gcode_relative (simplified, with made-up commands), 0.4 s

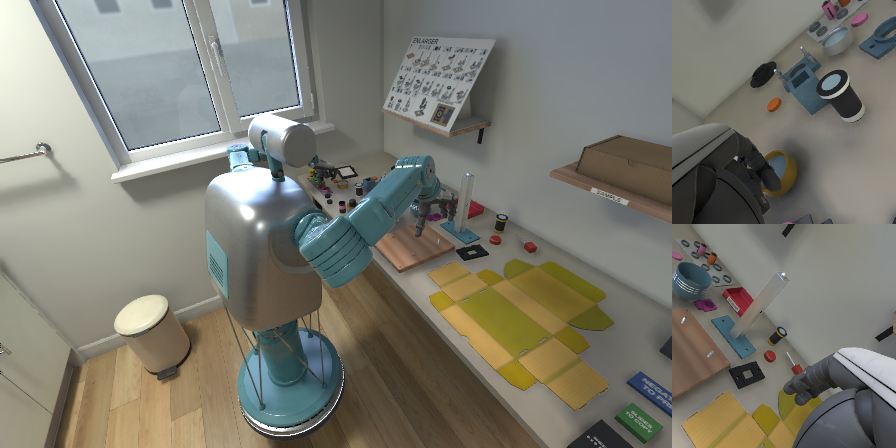R 382 -385 1042, 0 0 -100, 100 0 0, 96, tips 15 -12 123, 21 106 124, 4 106 125. L 546 362 834, 1 0 -100, -100 -1 -1, 23, tips 17 -21 106, 16 -74 108, 7 -43 74. Base. Camera -210 -804 1541, 46 69 -57, 79 -60 -9

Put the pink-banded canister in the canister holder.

T2 G91 G1 X-21.9 Y-86.4 Z2.2 A0.0 B0.0 C0.0 S23.1
